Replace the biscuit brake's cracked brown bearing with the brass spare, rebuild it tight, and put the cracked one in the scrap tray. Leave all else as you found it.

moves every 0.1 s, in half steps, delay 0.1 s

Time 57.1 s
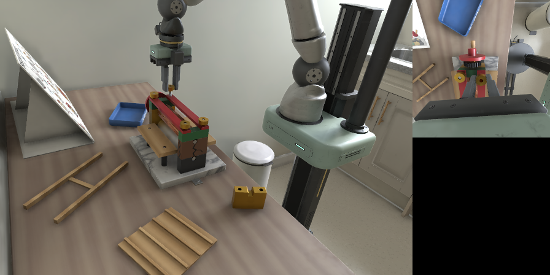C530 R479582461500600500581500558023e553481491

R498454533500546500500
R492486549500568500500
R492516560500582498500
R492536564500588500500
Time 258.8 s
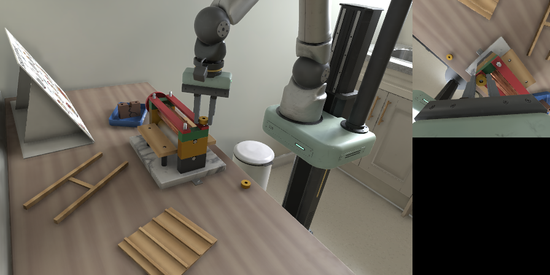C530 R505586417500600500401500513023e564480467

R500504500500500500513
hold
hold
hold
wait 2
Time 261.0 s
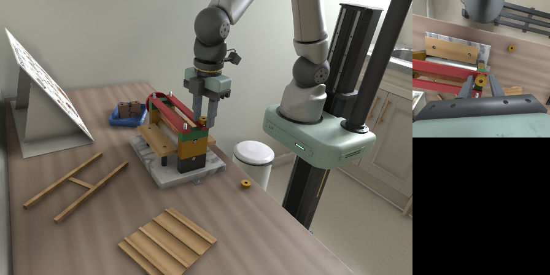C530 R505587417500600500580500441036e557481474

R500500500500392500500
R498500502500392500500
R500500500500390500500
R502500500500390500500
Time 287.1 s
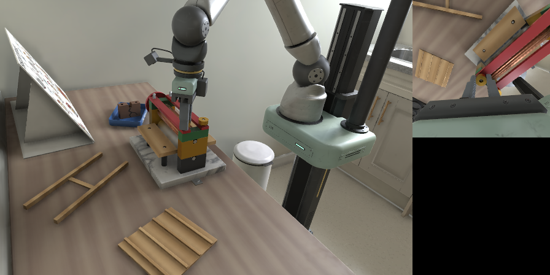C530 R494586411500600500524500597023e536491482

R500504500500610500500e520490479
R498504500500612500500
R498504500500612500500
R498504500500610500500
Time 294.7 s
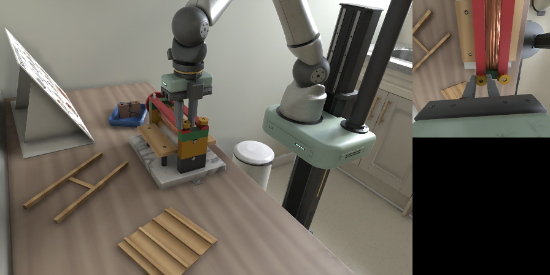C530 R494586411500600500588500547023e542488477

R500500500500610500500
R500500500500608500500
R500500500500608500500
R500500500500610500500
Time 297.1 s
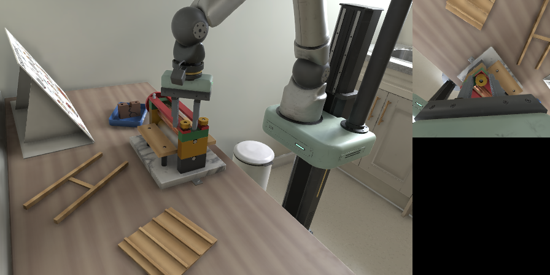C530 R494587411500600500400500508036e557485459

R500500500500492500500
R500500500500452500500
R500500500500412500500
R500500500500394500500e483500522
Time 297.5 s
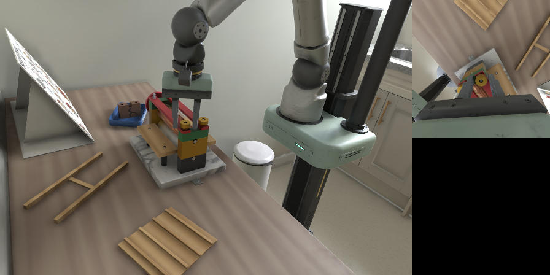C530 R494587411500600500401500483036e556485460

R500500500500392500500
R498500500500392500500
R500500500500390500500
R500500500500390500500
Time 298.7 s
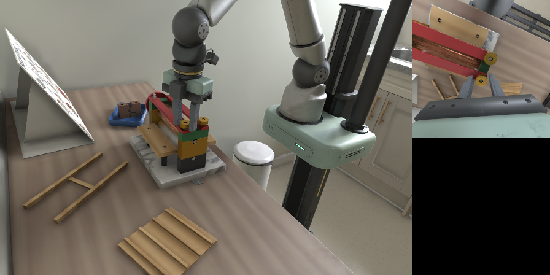C530 R494587411500600500589500455036e547486471

R500500500500392500500
R500500500500392498500
R500500502500392500500
R500500500500390500500
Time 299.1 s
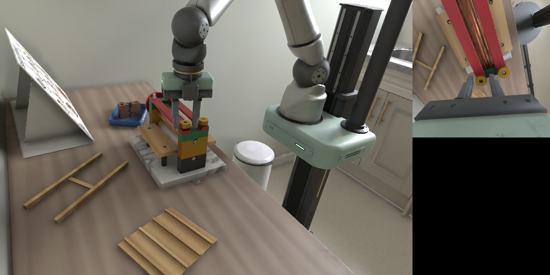C530 R493586411500600500594500535036e543488475

R500500498500390500500
R498500500500392500500
R500500500500392500500e471516528
R502500500500390500500
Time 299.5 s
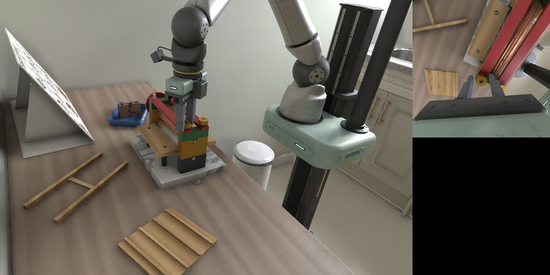C530 R494586411500600500536500593036e538490480

R500502502500392500500
R500500500500392500500
R500500500500398500500
R500500500500428500500
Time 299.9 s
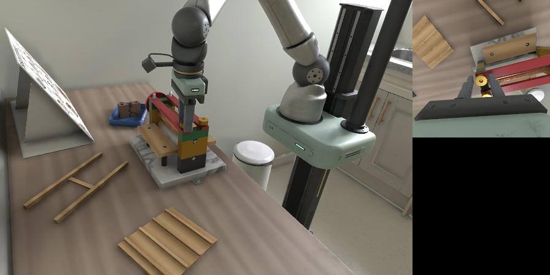C530 R494586411500600500456500590036e532494486

R500500500500462500500
R500500500500484500500
hold
hold
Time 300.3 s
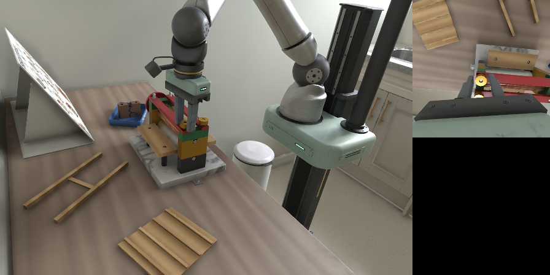C530 R494586411500600500433500575036e529496488

R500500500500500500464
hold
hold
hold
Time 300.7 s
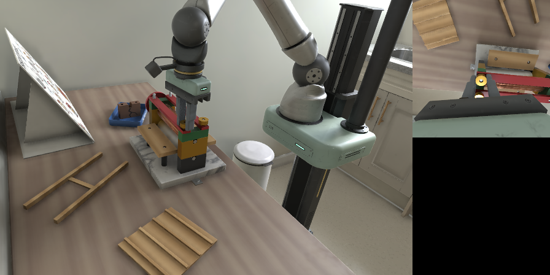C530 R494586411500600500433500574023e529496488

R500500500500508500500
R500500500500548500500
R500500500500588500500
R500502500500606500500
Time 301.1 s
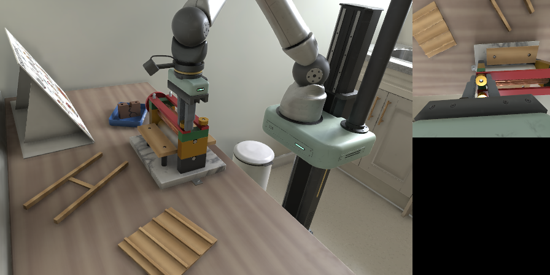C530 R494586411500600500454500589023e530495487

R498502500500608500500
R498500500500610500500
R498500500500610500500e522486479
R498500500500608500500
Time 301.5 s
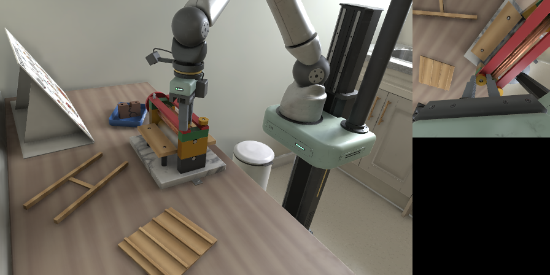C530 R494587411500600500535500594023e537491481

R498500500500608500500
R498500500500610500500
R498500502500610500500
R500500502502608500500
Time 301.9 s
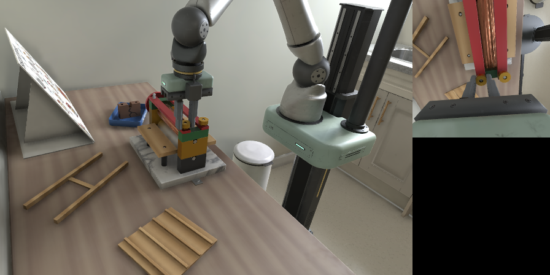C530 R494587411500600499593500537023e541488477

R500500502502608500500
R500500502500610500500
R500500502500610500500
R500500502502608500500
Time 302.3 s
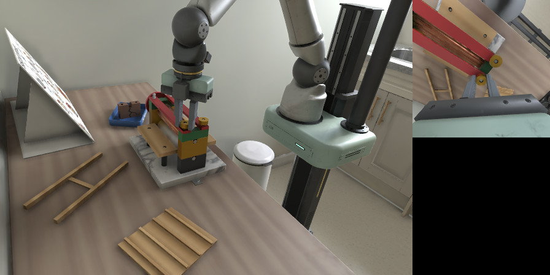C530 R494587411500600499590500456023e546486472

R500500502502608500500
R500500502500610500500e511498489
R500500502500610500500
R500500500500610500500
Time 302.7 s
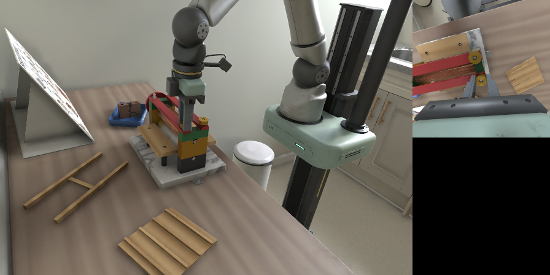C530 R493587411500600500528500404023e549486468

R500500500500608500500
R500500500500608500500
R500500500500610500500
R500500500500610500500
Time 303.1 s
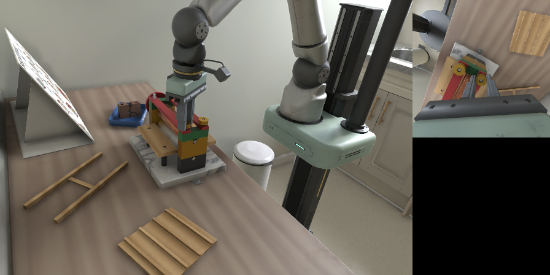C530 R493587411500600500448500415023e552485464

R500500500500608500500
R500500500498608500500
R500500500500604500500
R500500500500574500500
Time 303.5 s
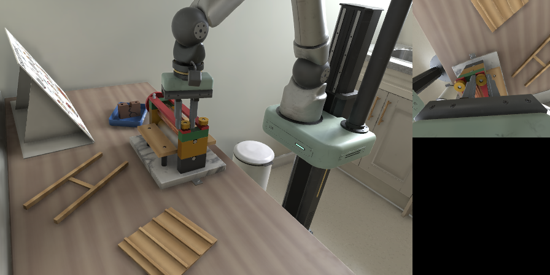C530 R494587411500600500402500480023e556485461

R500500500500538500500
R500500500500516500500
hold
hold
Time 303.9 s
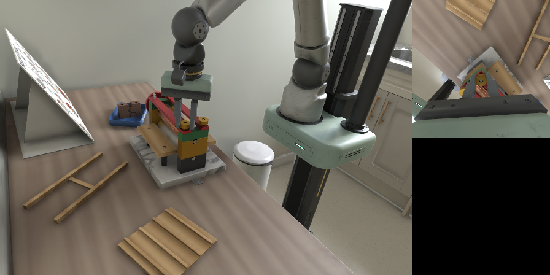C530 R494587411500600500400500508023e557485459

R500500500500498500513
hold
hold
hold
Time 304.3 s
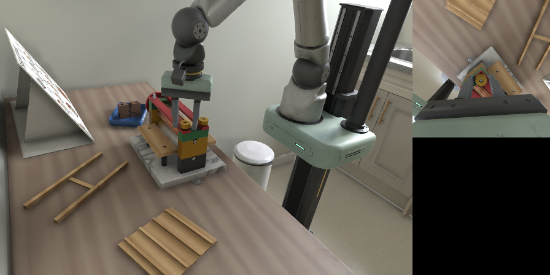C530 R494587411500600500400500507036e557485459

R500500500500494500500
R500500500500458500500
R500500500500420500500
R500500500500402500500
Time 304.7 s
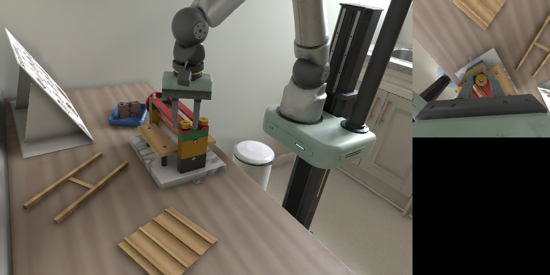C530 R494587411500600500401500485036e556485460

R500500500500398500500
R500500500500398500500e482502520
R500500500500400500500
R500500500500400500500
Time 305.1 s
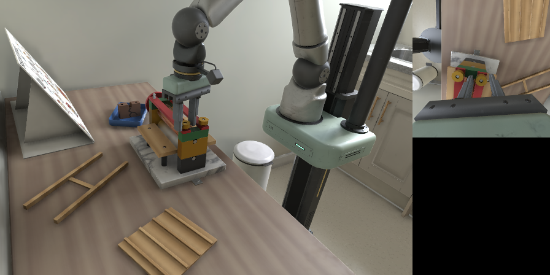C530 R494587411500600500439500420036e554485463

R500500498500400500500
R500502500500400500500
R500500500500398500500
R500500500500398500500
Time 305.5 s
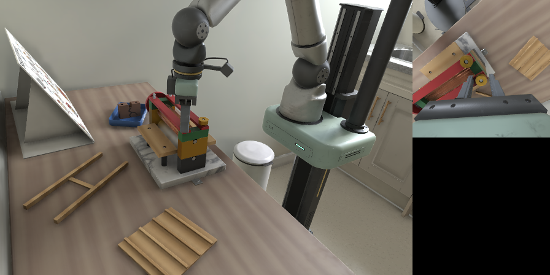C530 R494587411500600500512500401036e551485467

R500500500500400500500
R500500500500400500500
R500500500502400500500
R500500500502400500500
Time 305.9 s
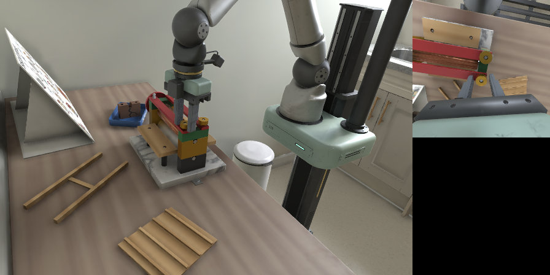C530 R494587411500600500578500437036e548486470

R500500500500400500500e479506523
R500500500500398500500
R500502500500398500500
R500500500500400500500
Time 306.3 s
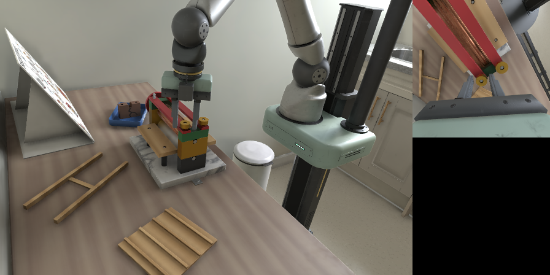C530 R493587411500600500600500509036e544487474

R500500502500406500500
R500500500500432500500
R500500498500464500500
R500500500500486500500
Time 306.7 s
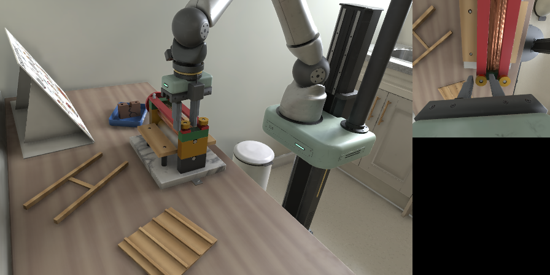C530 R494587411500600500577500564036e540489478

R500500500500496500500
hold
R500500500500500500464
hold
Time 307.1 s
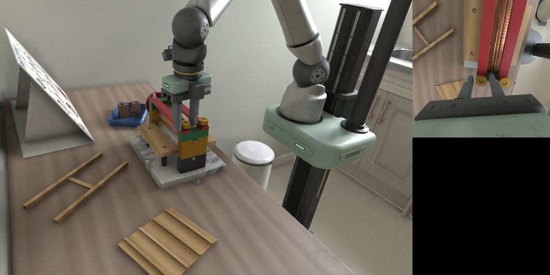C530 R493587411500600500575500567031e540489478

hold
hold
R500500500500508500500
R500500500500544500500
R500500500500582500500
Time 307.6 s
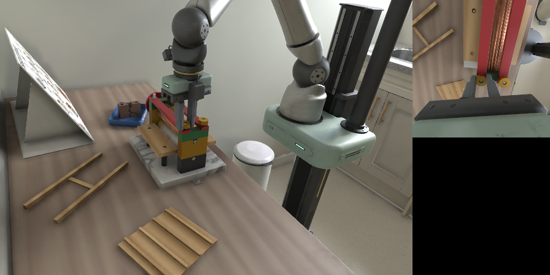C530 R494587411500600500576500565023e540489478

R500500500500598500500
R500500500500602500500
R500500500500602500500
R500500500500602500500
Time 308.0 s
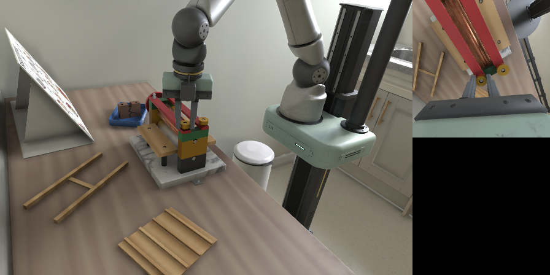C530 R494587411500600500600500501023e544487474

R500500500500602500500
R500500500500602500500
R500500500500602500500
R500500500500602500500
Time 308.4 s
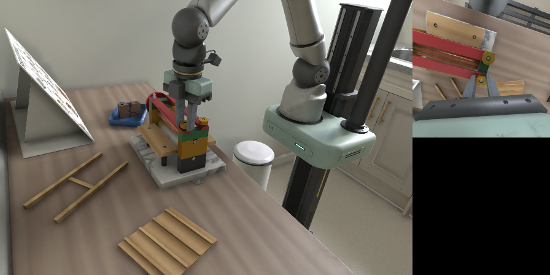C530 R494587411500600500572500431023e548486469

R500500500500604500500e509498489
R498500500500602500500
R498500500500602500500
R498500500500602500500
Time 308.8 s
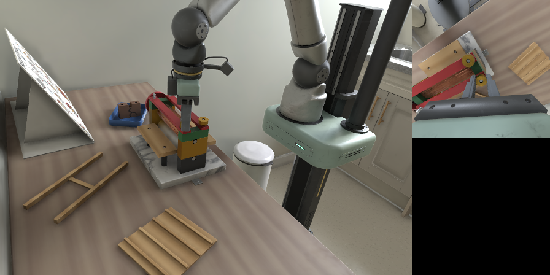C530 R494587411500600500502500400023e551485466

R500500500500604500500
R500500500500598502500
R500500500500570502500
R500500500500540500500
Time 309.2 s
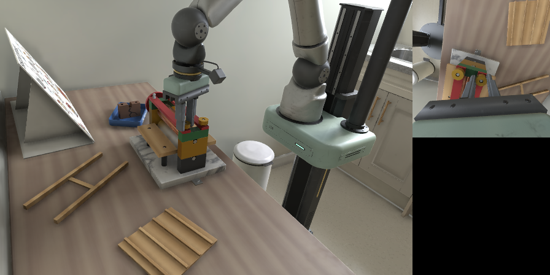C530 R494587411500600500433500426024e554485463

R500500500500520500500
R500500500500508500500
hold
hold
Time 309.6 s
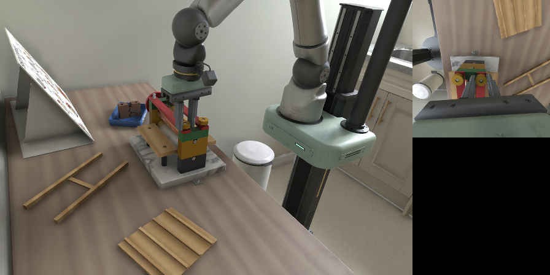C530 R494587411500600500421500439024e554485462

R500500500500502500513
hold
hold
hold
R500492500
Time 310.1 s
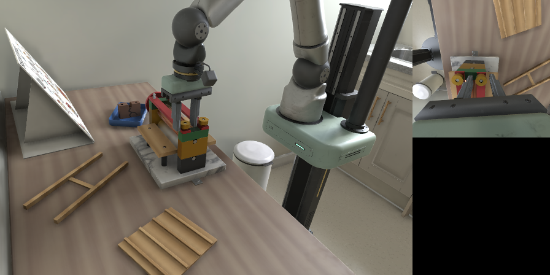C530 R494587411500600500421500439037e554485462

R500480500
R500470502
R499466504500496500500
R495472521500488500500
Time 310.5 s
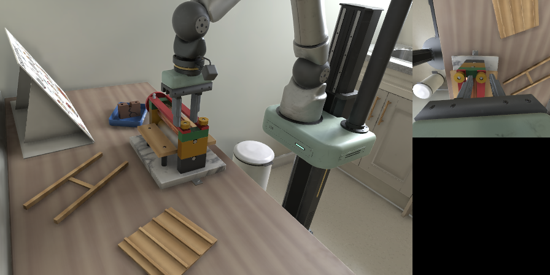C530 R494583411500600500420500439037e556484463

R489482544500476500500
R483490569500460500500
R477494588500448500500
R477498600500444500500
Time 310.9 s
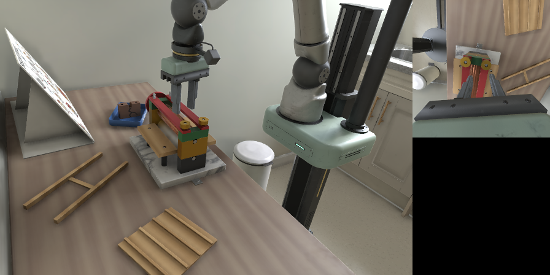C530 R491579420499600500433500426037e558482469

R477500602500442500500
R475504600502442500500
R475506602502442500500
R475508602500440500500
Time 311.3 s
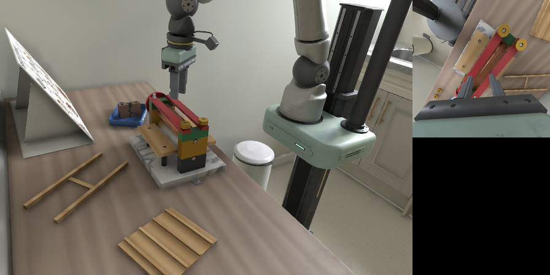C530 R486579442500600500471500404037e559479478

R475510602500440500500
R475514600502442500500
R477516600502442500500
R477520600500442500500
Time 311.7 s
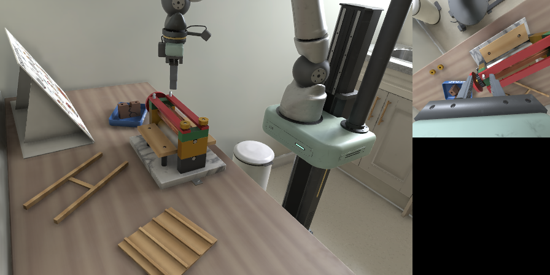C530 R480581465500600500515500401037e558479485

R475522600500442500500
R474524598502442500500
R476530598502442500500e471514544
R476536596500444500500
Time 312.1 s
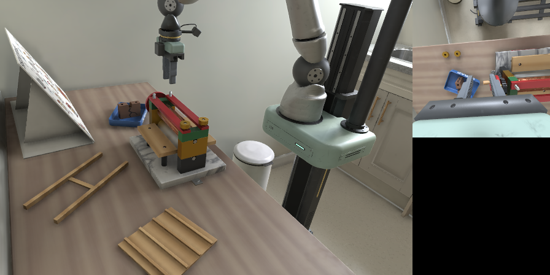C530 R475586487500600500556500417037e553481492

R476540596500446502500
R477548588500448502500
R480556583500450500500
R481566573500458500500
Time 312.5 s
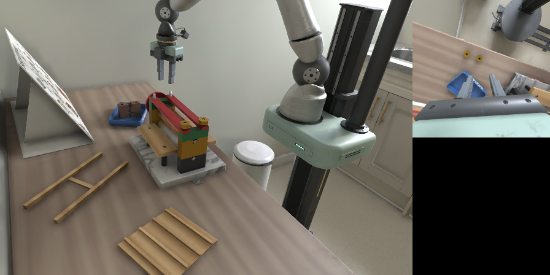C530 R470595508500600500585500447037e545486502

R485576558500466502500
R491574539502476502500
R495560521502488500500
R499540506
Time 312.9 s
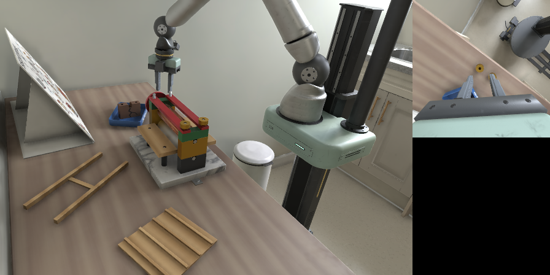C530 R467611521500600500596500471037e535494511

R500524502
R500514500
hold
hold
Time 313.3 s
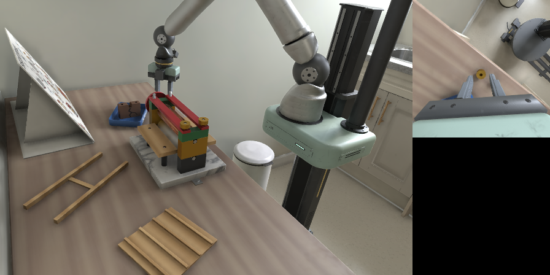C530 R466617522500600500596500473037e532497513

hold
R500510500
R500522500
R500530500
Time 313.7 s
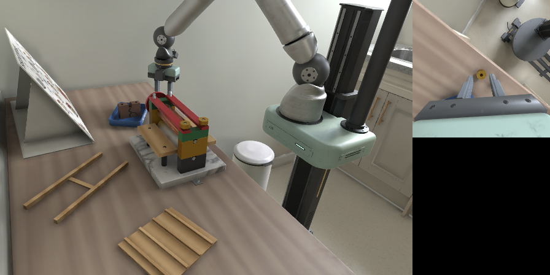C530 R466618522500600500596500473037e532497513

R500532500
R500524500
R500514500
R500506500
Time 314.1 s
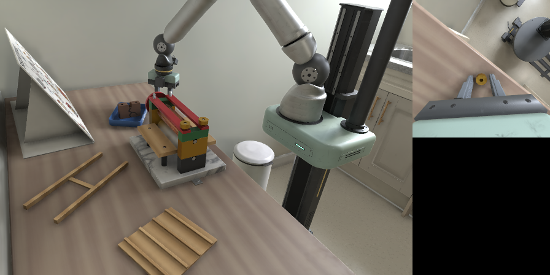C530 R466624522500600500596500473037e528500514

hold
R500500498500500500462
hold
R500500500
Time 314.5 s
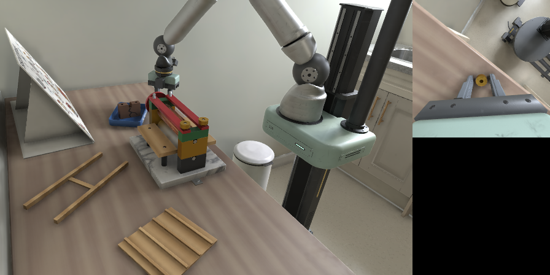C530 R466625522500600500596500473026e528501514

hold
hold
hold
R500484500500498500500
R499466496500496500500
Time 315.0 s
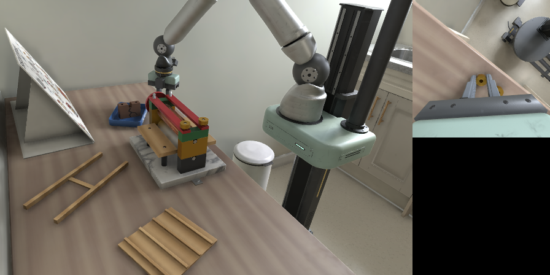C530 R466625522500600500596500473023e528501514

R500440486500490500500
R500420472500480500500
R502414453500464500500
R502418437500452500500
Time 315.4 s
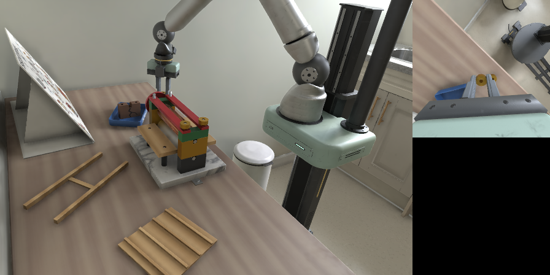C530 R466610517500600500599500485023e534495511

R502424425500446500500
R503430417500440500500
R503436411500436498500
R500442407500432498500
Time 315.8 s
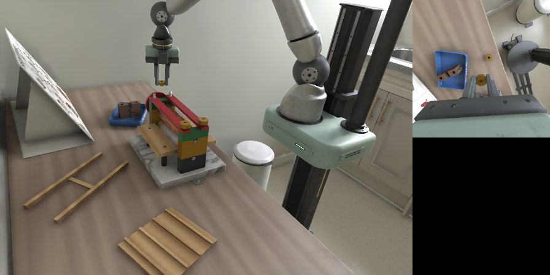C530 R467594500500600501596500528023e543487506

R500450405498430500500
R502454403498428500500
R503458401500426500500
R503466399500426500500
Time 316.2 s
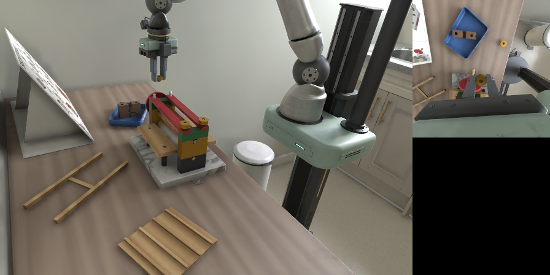C530 R467582479500600500567500574023e546485501

R503478401500428500500
R502490409500432500500
R501504429498448500500
R500516456498466500500
